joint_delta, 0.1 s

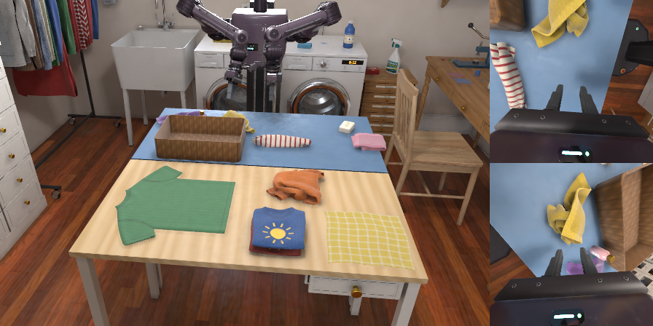R joints 126 22 -120 129 -71 -7 118, 428 -112 121, 42 -13 -90, 86 -25 44, 33. L joints 121 24 -116 104 -71 24 77, 464 89 147, 0 0 -100, -100 0 0, 32. Torso joints 663. Base. Camera 2288 144 870, -85 -8 -51, -10 99 0

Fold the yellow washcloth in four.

R510375493493473483666500 L500501500501500500500500 B500500500
